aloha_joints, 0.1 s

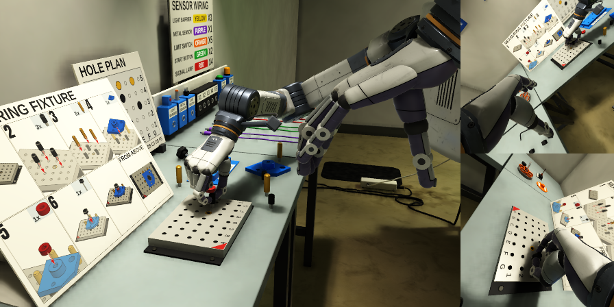R joints 52 34 -59 104 53 -63 11, 553 -49 31, 6 4 -100, 67 74 6, 3, tips 18 34 106, 19 58 108, 6 45 63, -11 42 56, -22 42 51. L joints 45 102 -26 128 107 -63 4, 397 338 252, 0 0 -100, -87 50 0, 96, tips 15 12 123, 21 -106 124, 4 -106 125, -13 -107 122, -28 -104 102. Torso joints 681. Base. Camera 574 743 415, -7 -94 -33, -100 8 -1
[0.789, 1.772, -0.458, 2.241, 1.859, -1.096, 0.066, 1.00, 0.015, 0.012, 0.123, 0.021, -0.106, 0.124, 0.004, -0.106, 0.125, -0.013, -0.107, 0.122, -0.028, -0.104, 0.102, 0.899, 0.597, -1.038, 1.823, 0.916, -1.100, 0.194, 0.03, 0.018, 0.034, 0.106, 0.019, 0.058, 0.108, 0.006, 0.045, 0.063, -0.011, 0.042, 0.056, -0.022, 0.042, 0.051, 0.681, 0.000, 0.000, 0.000]

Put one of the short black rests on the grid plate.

[0.789, 1.772, -0.458, 2.241, 1.859, -1.095, 0.066, 1.00, 0.015, 0.012, 0.123, 0.021, -0.106, 0.124, 0.004, -0.106, 0.125, -0.013, -0.107, 0.122, -0.028, -0.104, 0.102, 0.890, 0.596, -1.042, 1.817, 0.909, -1.088, 0.190, 0.00, 0.018, 0.037, 0.105, 0.019, 0.053, 0.106, 0.006, 0.045, 0.063, -0.011, 0.043, 0.056, -0.022, 0.042, 0.051, 0.681, 0.000, 0.000, 0.000]
